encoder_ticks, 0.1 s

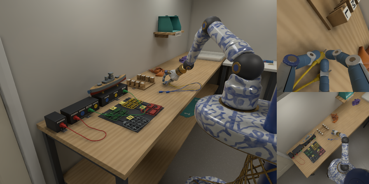R joints 46 59 2 92 -69 -26 100, 591 -376 23, 72 -10 -69, 20 -92 35, 11, tips 0 -14 147, 12 7 146, -7 8 145. Torso joints 577. Base. Camera 49 826 514, 51 -76 -41, -83 -55 0
2576,2716,2072,3095,1261,1747,3180,11,0,-14,147,12,7,146,-7,8,145,577,0,0,2048

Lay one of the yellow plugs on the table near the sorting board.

2579,2719,2073,3093,1258,1745,3183,7,0,-16,147,8,5,147,-7,4,147,576,0,0,2048
